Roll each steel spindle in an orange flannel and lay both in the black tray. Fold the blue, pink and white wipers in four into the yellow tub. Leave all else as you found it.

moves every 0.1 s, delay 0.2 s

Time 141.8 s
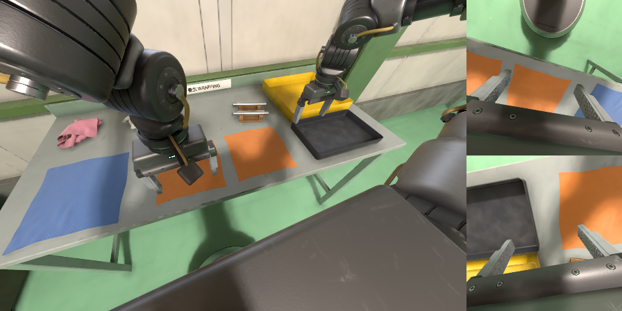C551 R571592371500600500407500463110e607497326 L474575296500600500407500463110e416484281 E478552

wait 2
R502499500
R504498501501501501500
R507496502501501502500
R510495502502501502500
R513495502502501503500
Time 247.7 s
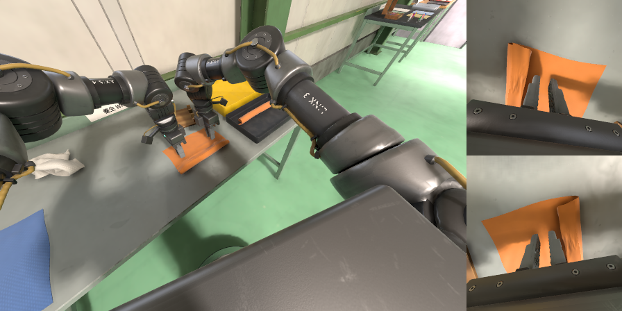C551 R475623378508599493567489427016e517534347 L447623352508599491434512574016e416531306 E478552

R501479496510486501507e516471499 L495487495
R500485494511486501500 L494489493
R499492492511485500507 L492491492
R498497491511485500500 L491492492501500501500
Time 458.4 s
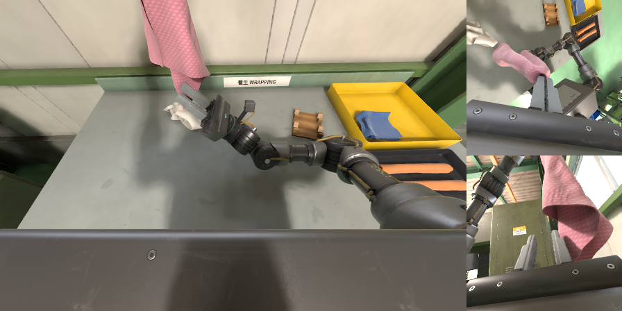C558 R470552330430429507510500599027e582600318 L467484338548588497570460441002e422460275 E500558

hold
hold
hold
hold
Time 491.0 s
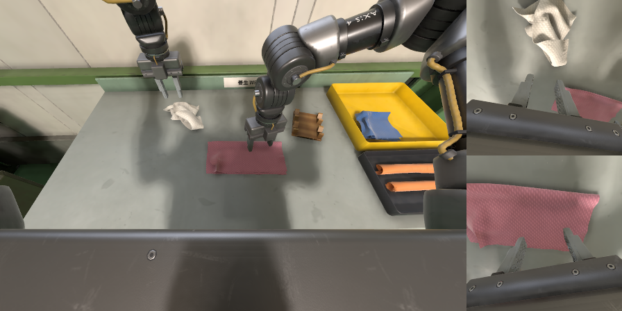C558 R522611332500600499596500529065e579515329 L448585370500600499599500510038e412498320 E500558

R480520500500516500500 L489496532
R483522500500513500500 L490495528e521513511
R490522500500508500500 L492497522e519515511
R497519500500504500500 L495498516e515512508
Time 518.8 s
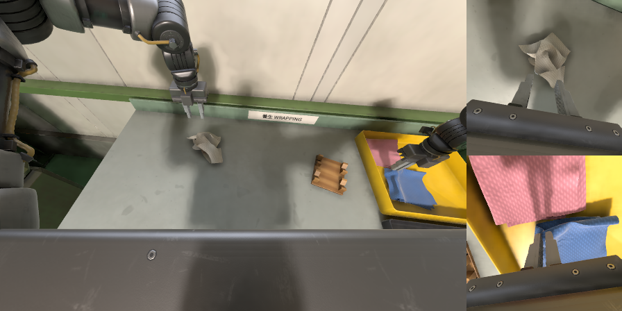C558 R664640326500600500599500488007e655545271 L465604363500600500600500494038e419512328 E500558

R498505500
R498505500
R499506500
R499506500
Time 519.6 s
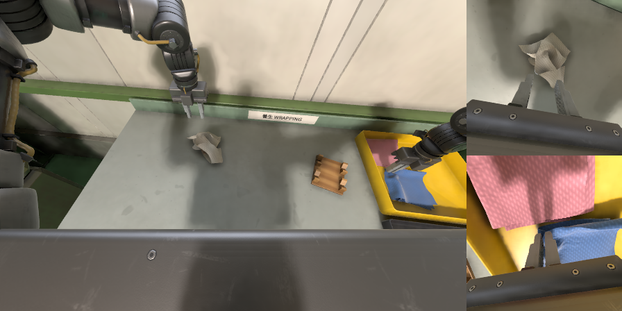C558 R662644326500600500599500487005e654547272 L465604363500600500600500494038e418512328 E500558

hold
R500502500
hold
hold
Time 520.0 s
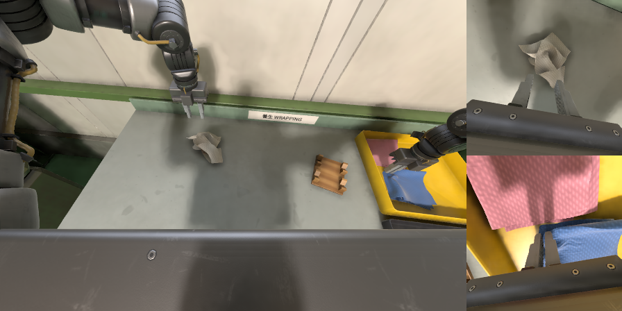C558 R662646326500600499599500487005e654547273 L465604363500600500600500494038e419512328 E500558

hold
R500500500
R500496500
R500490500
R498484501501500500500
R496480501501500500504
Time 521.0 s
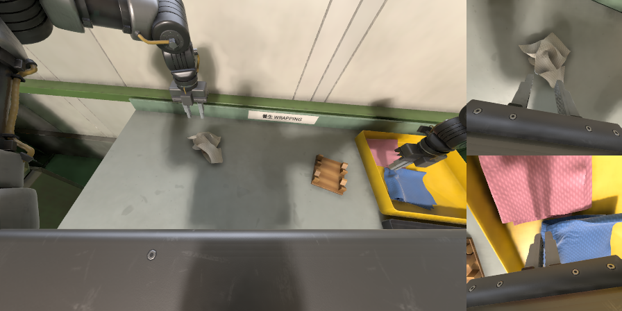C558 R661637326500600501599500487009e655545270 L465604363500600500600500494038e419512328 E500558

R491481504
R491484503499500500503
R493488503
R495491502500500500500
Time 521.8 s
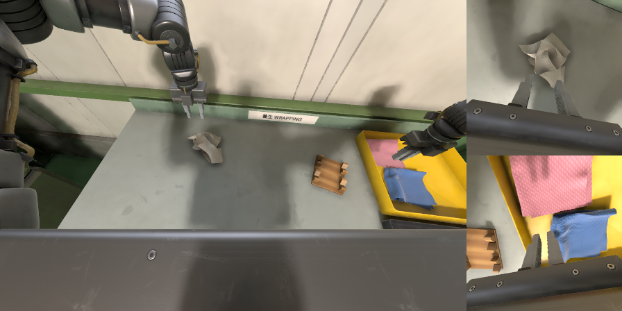C558 R655625329500600500599500487012e655541270 L465604363500600500600500494038e419512328 E500558

R491498503
R481496507500500500504
R470493511500499500500
R463491514500498500506e493490517
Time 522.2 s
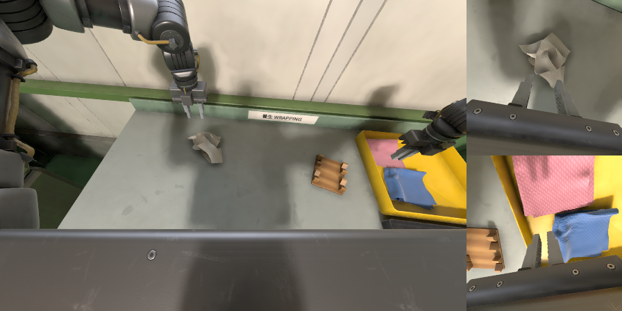C558 R653625330500600500599500487012e654541271 L465604363500600500600500494038e418512328 E500558

R460491515e490484521
R460491515499499500500e489484522
R459492514499499502500e489489521
R458494514500498503503
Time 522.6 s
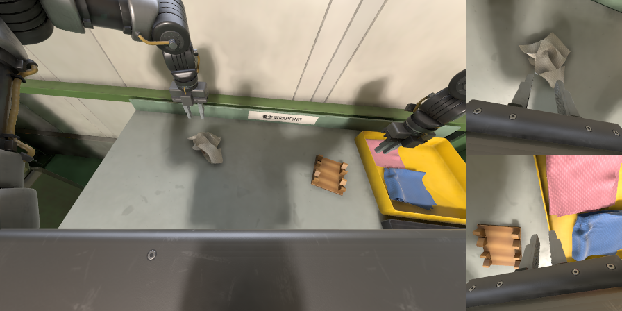C558 R638622335500600500599500489018e652537277 L465604363500600500600500494038e419512328 E500558

R457497513500498505500
R457500512500499507500
R456501512501499508500
R456501512501499509500
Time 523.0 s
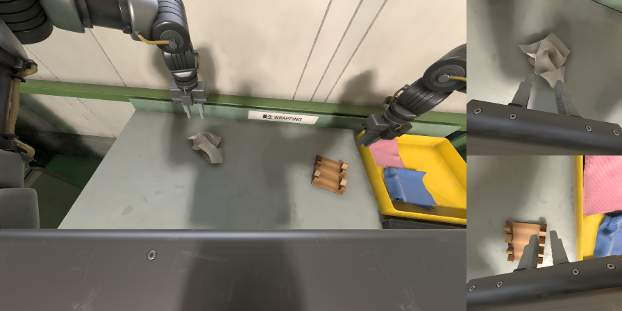C558 R620619341495600500599505491021e647534287 L465604363500600500600500494038e419512328 E500558

R456501512501498509500
R456501512500498509500e489501517
R456501512500499509500e488500517
R456501512501499509500
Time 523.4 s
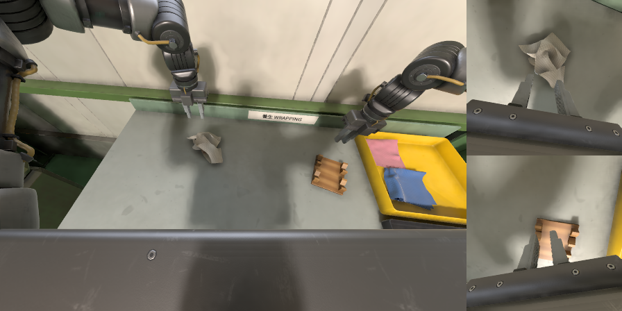C558 R601620346483599501598517493021e643535294 L465604363500600500600500494038e419512328 E500558

R456501512501499509500
R456501512501499509500
R456501512501499509500
R457501511500499509503
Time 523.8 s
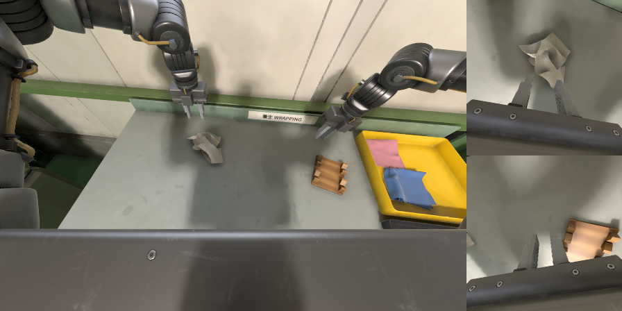C558 R583621352471596501596529495021e637536301 L465604363500600500600500494038e419512328 E500558

R457501511500498509500
R456501512501498509500e485507516
R456501512501499508500e482507517
R457501511501499508500e482508516
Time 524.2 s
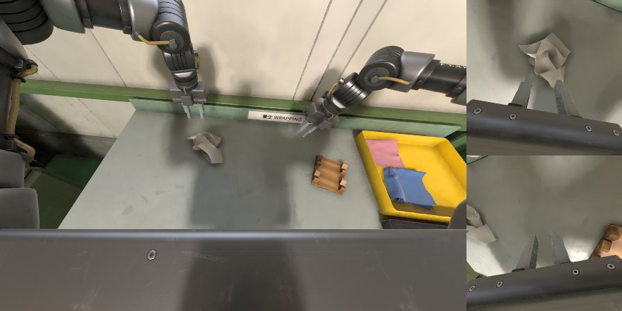C558 R564621356459591500591541497024e631540308 L465604363500600500600500494038e419512328 E500558

R456503511501499509500
R457505511500499509500
R457507510500499509500
R458509510500499509500
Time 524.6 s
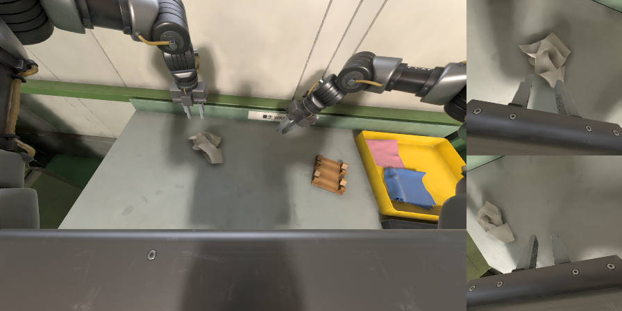C558 R546623361448586500586552499024e623544316 L465604363500600500600500494038e419512328 E500558

R458511509500498509500
R458511509501498509500
R458512509501499509500
R458512509500499509500
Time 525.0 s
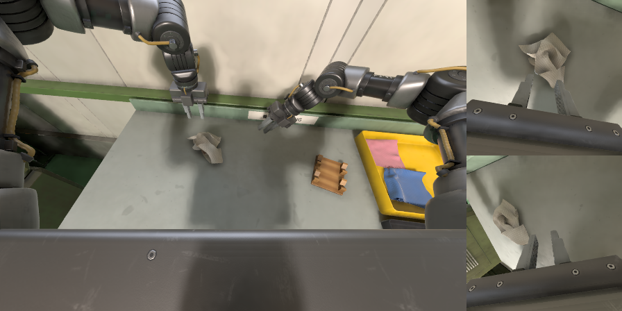C558 R528626366438578498578562501024e614552322 L465604363500600500600500494038e419512328 E500558

R458511509500498508500
R458511509500498508500
R458512508500499508500
R460514508500499508500
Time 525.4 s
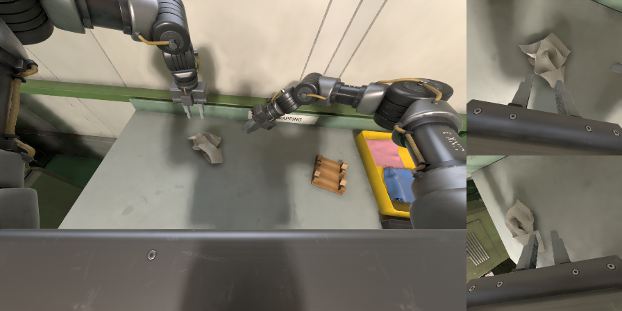C558 R510631369429570497570571503024e603561327 L465604363500600500600500494038e419512328 E500558

R464514506500499506500
R469515504500500504500
R477514502
R485512501501500501500
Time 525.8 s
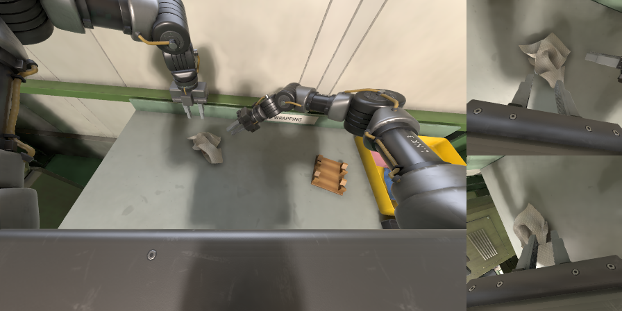C558 R494637372422563495563578503024e589570330 L465604363500600500600500494038e419512328 E500558

R492506500
hold
hold
R501500500
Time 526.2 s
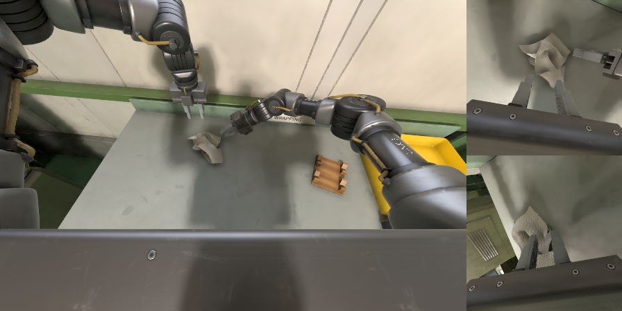C558 R488641373421562495562579504024e582574330 L465604363500600500600500494038e419512328 E500558

hold
hold
hold
R501500500
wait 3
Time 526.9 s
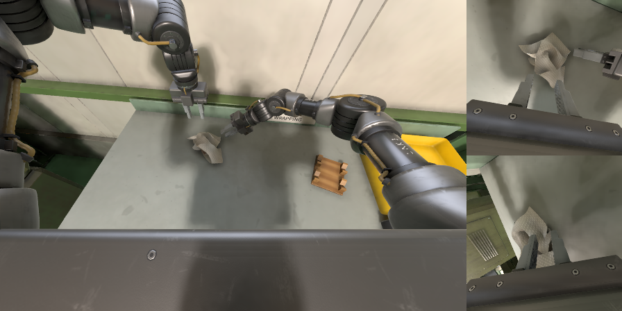C558 R489641373421562495562579504024e582574330 L465604363500600500600500494038e419512328 E500558

R506494497500500500503 L496501501501504499500
R513486494500500500505e520488499 L492502502503508499500
R520478491 L487503502505512498500
R524473488 L484504502505515498500
R525473487504499501500 L482505504506517498500
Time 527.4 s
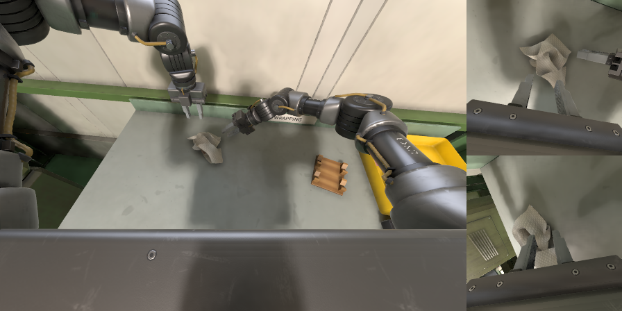C558 R491639372421562495562579504029e586572330 L464604363501600502599499488038e416512327 E500558

R523476488508497501500 L482505504506517498500
R519481490511496501500 L483505504506517497500
R515486491513495500503 L483505504506517497500
R513489491514495500500 L482506504506516497500
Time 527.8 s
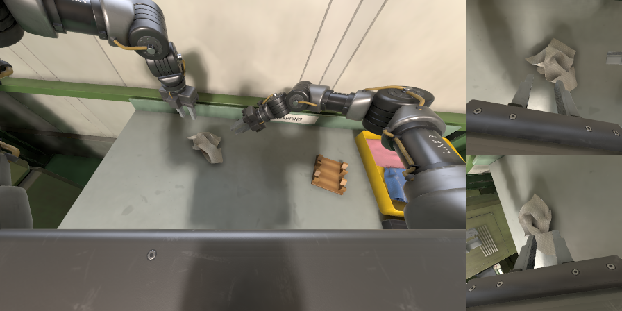C558 R501628367421561498561579509029e601565327 L457606365505599510594498466038e407512325 E500558

R512488492515495501500 L483505503506516497500
R513489491515495501500 L483505503506517497500
R513489491514495501500 L485505503505517497500
R513489492514495501500 L488507503505516495500
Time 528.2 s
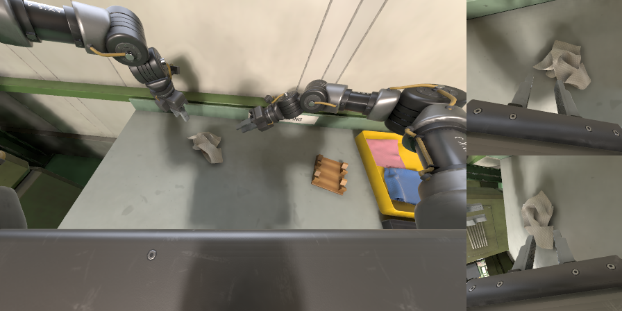C558 R507622363421561505559575529032e611562323 L450608366513598516583498444038e396514321 E500558

R513489492514495501500 L491509503505515493500
R513488491514495501500 L493510503504515491500e472523490
R513488491514495501500 L494510503503515490500e474524490
R512488492514495501500 L494510502503514490500
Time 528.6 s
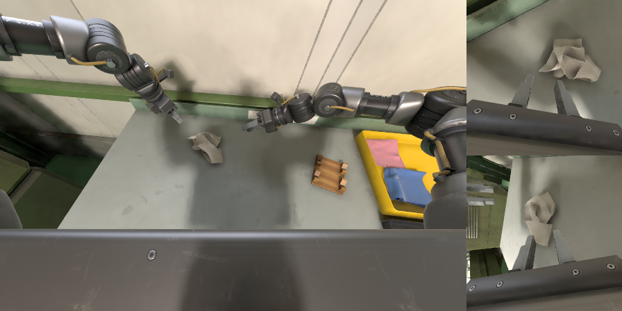C558 R513618360419558512556567548032e619560318 L444611368524595519567498426038e385519317 E500558

R513488492514495501500 L494510502504514490500
R513488492515496501500 L495510502504515490500
R513488491515496501503 L495511502504515490500
R513488491514495501500 L495511501503515490500
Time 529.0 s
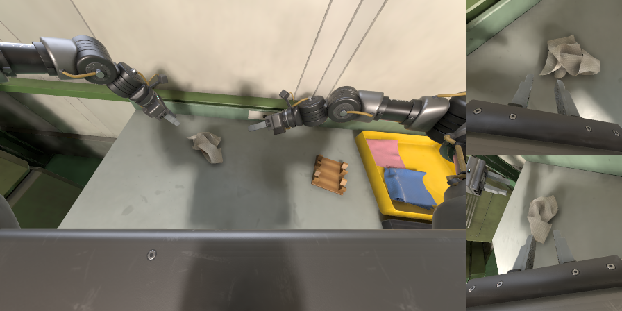C558 R518613356418554518551556565032e627558312 L442616369541590516549494413038e376528313 E500558

R513488491514495500500 L494510501503515490500
R512488491514495501500e515496484 L494510501504515490500
R513488491514495501500e515497483 L494510501504514490500
R513488491515495501500e515498482 L494510501503514491500
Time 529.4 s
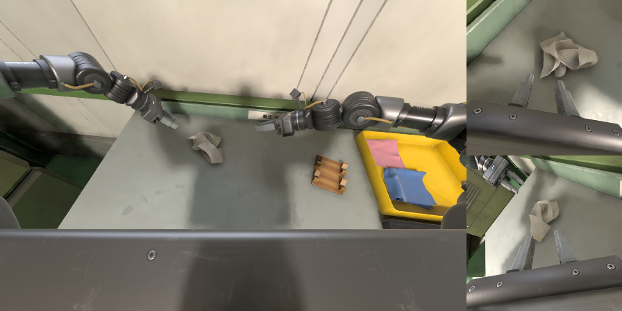C558 R523608352416549524546541579035e634558305 L439620370556582510528492404038e372535312 E500558

R513488491515495501500 L494510501503514491500
R513488491514495501500 L494509501504515490500
R512488491514495501500 L495511500503514490500
R511488492513496501500 L502517500502512492500
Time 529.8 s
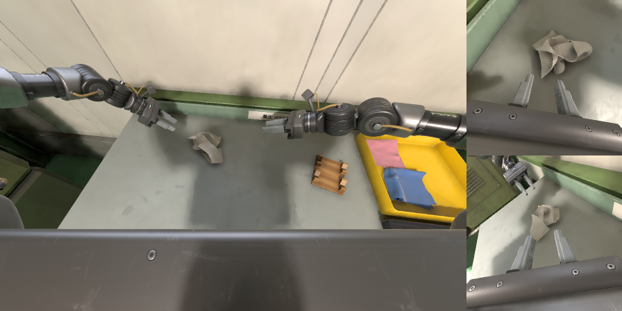C558 R529603349414543528540523589035e641557297 L437624370568573501506495400038e372541313 E500558

R510490493512497501500 L510522499502509495500
R508493494509497500500 L513521499
R506494495506497500500 L512516499501501499500
R503496497503498500500 L507509500
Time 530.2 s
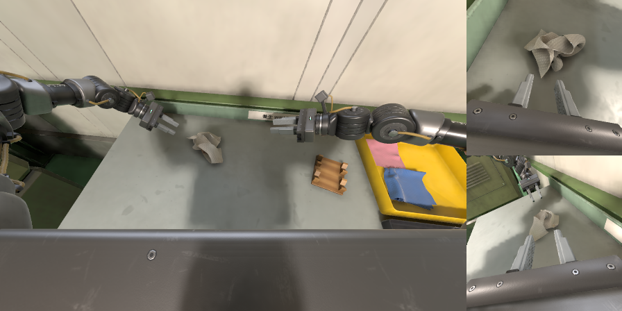C558 R534598345412536530534506594035e646557290 L438631370575565490488499401038e377549317 E500558

R501499499
hold
hold
R500500500 L503502499500500500497
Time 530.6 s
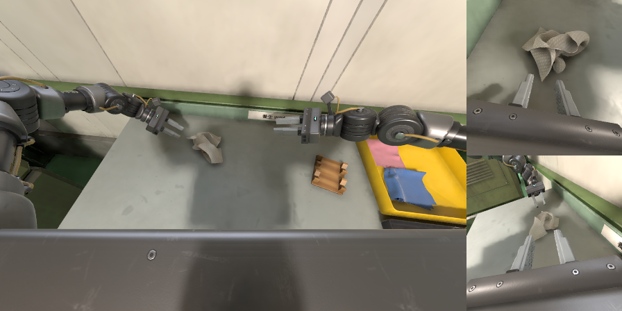C558 R535596344411535530532500595035e647556287 L441636370576564490487500401038e379553318 E500558

L505505499
L508508499
L510510499499500500497
L511511498
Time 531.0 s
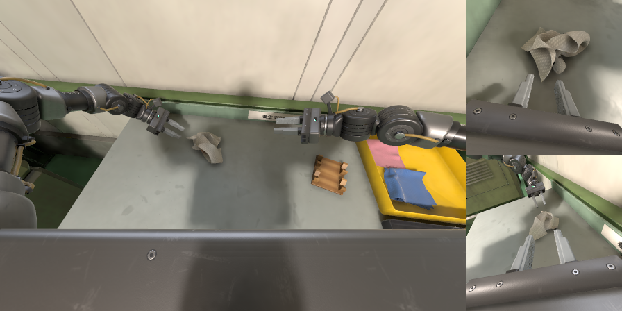C558 R535596344411535530532500595035e647556287 L442637370576564490487500401037e379554318 E500558

L511511498
L510510498
L509509499
L507506499
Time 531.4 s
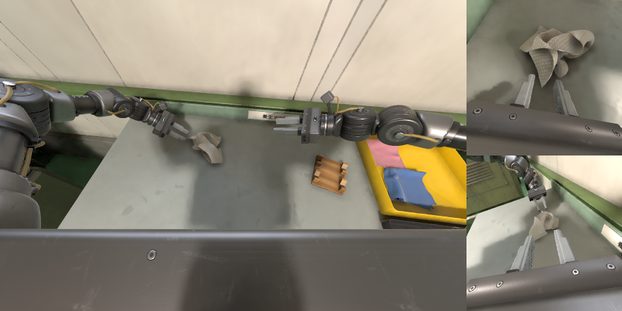C558 R535596344411535530532500595035e647556287 L446641369576564489487499401034e382557320 E500558

L505504499
hold
L501501500
hold
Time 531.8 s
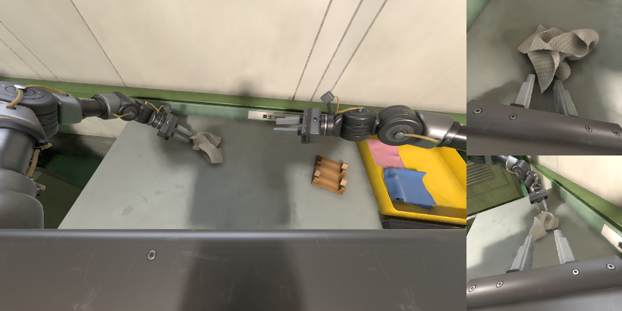C558 R535596344411535530532500595035e647556287 L449644369576564489487499401034e383559320 E500558

hold
L500500500500500500488
hold
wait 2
L500500500500500500490
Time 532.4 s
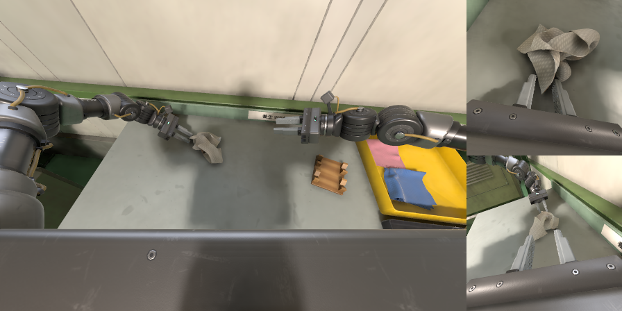C558 R535596344411535530532500595035e647556287 L449644369576564489487499401023e384559321 E500558

hold
L500499500500500500494
hold
L499499500500500500504
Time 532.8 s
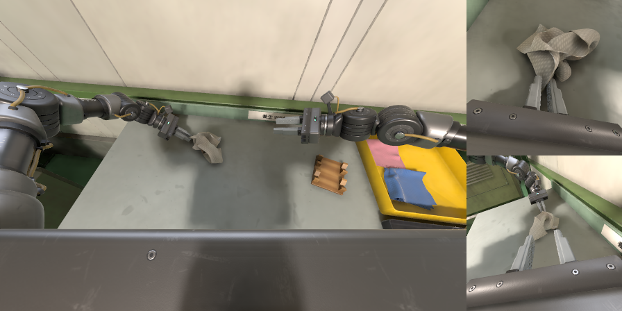C558 R535596344411535530532500595035e647556287 L449644369576564489487499401005e384559321 E500558

hold
L500499499500500500495
hold
hold
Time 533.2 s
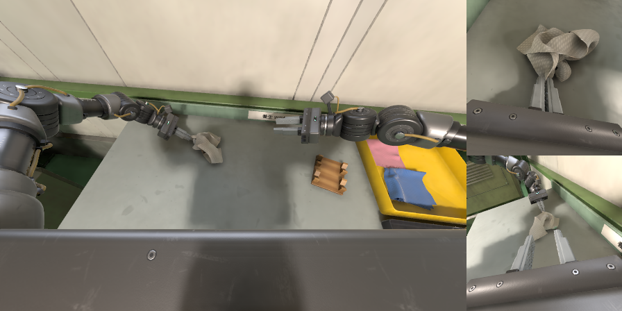C558 R535596344411535530532500595035e647556287 L449644369576564489487499401003e384559321 E500558

hold
hold
hold
hold
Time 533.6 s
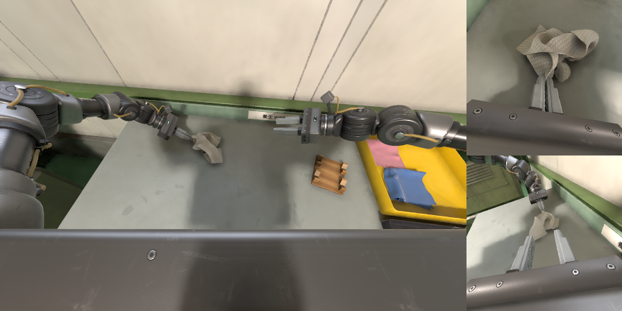C558 R535596344411535530532500595035e647556287 L449644369576564489487499401002e383559321 E500558

hold
L500499500
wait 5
L499500500
hold
hold
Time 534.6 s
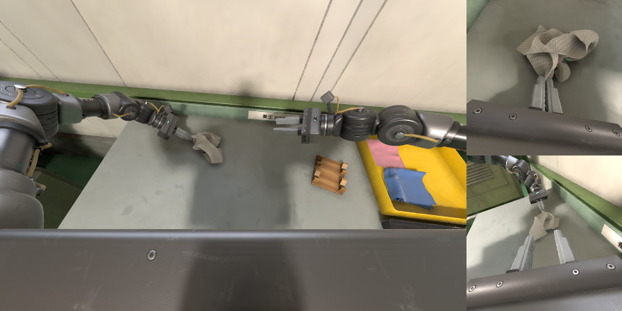C558 R535596344411535530532500595035e647556287 L449644369576564489487499401002e383559321 E500558

hold
L499494499501498504500
L497488499501497508500
L495480499501495513500
L494477499500494516500
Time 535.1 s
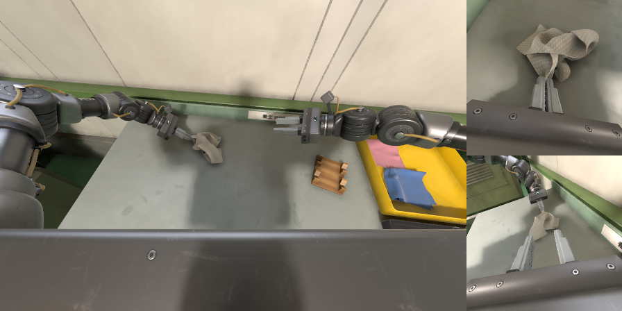C558 R535596344411535530532501595035e647556287 L449643368575566490488499401002e383558320 E500558

L493474499501494517500e497465498
L492473498501494517500e498467497
L493471497500492516500e500469497
L495470496498489514500e502469497
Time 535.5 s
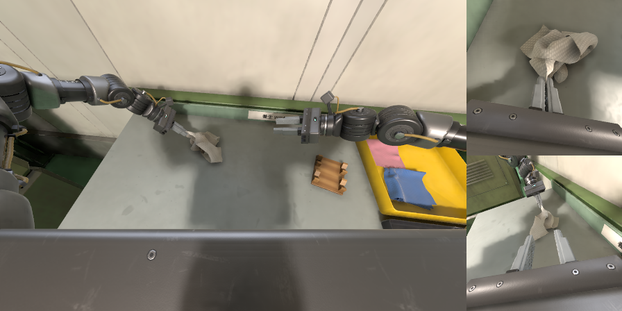C558 R535597344411535530532500595035e647556287 L446634368560580497496499400002e381544319 E500558

L498468496497486510500
L501470494496484507500
L503470494496483504500
L503471494496482502500
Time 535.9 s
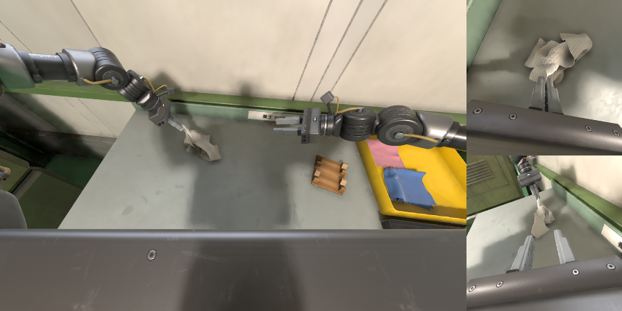C558 R535597344411535530532500595035e647556287 L444622367543590503511498401002e380531318 E500558

L503471493495482501500
L504472493495483501500
L504472493495483501500
L504471494496482501500
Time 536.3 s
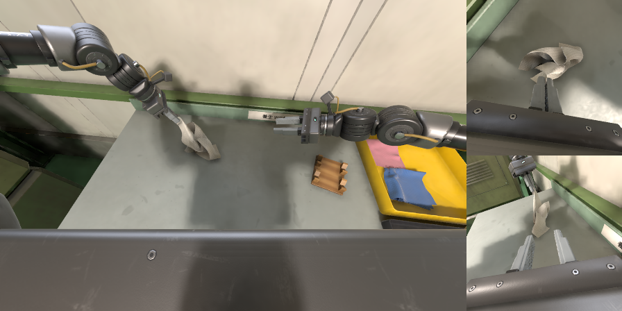C558 R535597344411535530532500595035e647556287 L446609364538592508536493407002e379524314 E500558

L504471493496482501500
L504472493495482501500e504480494
L504472493495482501500
L504472493495482502500
